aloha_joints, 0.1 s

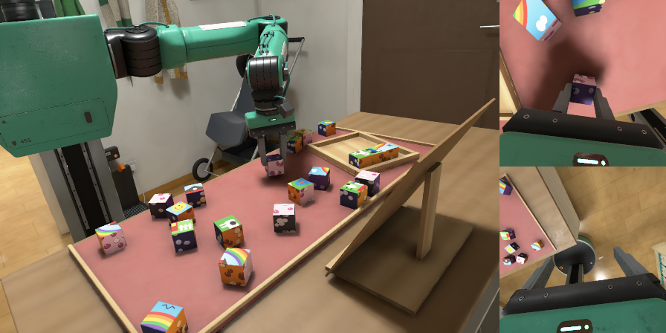R joints 115 45 -89 107 -67 102 -115, 515 -199 330, 0 0 -100, 0 -100 0, 110. L joints 72 89 -82 125 83 -82 21, 402 451 56, -1 1 -100, -27 -96 -1, 39. Torso joints 589. Base. Camera 1077 73 385, -83 38 -41, 46 88 -11
[1.249, 1.560, -1.435, 2.189, 1.454, -1.427, 0.365, 0.36, 2.011, 0.780, -1.562, 1.864, -1.174, 1.780, -2.013, 1.00, 0.589, 0.000, 0.000, 0.000]

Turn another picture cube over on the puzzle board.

[1.286, 1.573, -1.384, 2.203, 1.505, -1.492, 0.359, 0.32, 2.011, 0.780, -1.562, 1.865, -1.174, 1.780, -2.013, 1.00, 0.589, 0.000, 0.000, 0.000]
